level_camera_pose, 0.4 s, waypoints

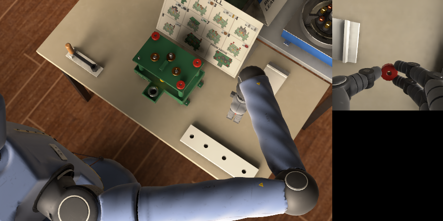R 211 1681 481, 0 100 0, -49 0 -87, 20, tips 0 -22 175, 15 21 178, -15 20 178. Base. Camera 2509, -5 96 28, 100 5 0
R553920370500600500451500413020t500500500i500500500m500500500 B500500500

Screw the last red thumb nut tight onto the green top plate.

R543898375500600500501500400006t500516494i500486496m500487495
